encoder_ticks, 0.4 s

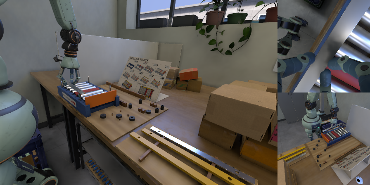R joints -25 23 132 13 22 13, 283 177 885, -9 10 -99, 100 1 -9, 19, tips 0 -23 147, 9 10 144, -11 10 144. Torso joints 292. Base. Camera 15 -581 1108, 71 62 -34, 67 -74 6
1763,2306,3555,2191,2295,2192,19,0,-23,147,9,10,144,-11,10,144,292,0,0,2048

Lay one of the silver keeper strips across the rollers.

1770,2307,3561,2211,2286,2165,3,0,-11,142,6,3,141,-8,4,141,292,0,0,2048
